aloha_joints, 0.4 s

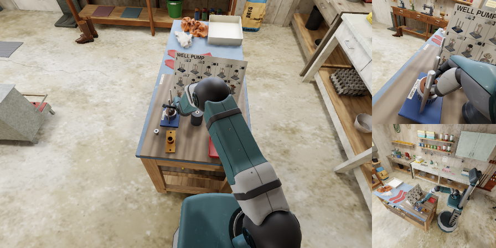R joints -26 68 83 -17 42, 663 335 92, 5 47 -88, 99 -10 0, 6, tips 16 32 124, 15 61 125, 7 44 69. Torso joints 806. Base. Head 6 56. Camera 11 180 925, 56 6 -83, 10 -100 0
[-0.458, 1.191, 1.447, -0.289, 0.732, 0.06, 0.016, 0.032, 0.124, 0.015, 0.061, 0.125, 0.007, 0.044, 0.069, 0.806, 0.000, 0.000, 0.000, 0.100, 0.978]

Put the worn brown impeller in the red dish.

[-0.458, 1.159, 1.469, -0.279, 0.731, 0.00, 0.016, 0.038, 0.123, 0.016, 0.054, 0.124, 0.007, 0.044, 0.066, 0.806, 0.000, 0.000, 0.000, 0.099, 0.977]
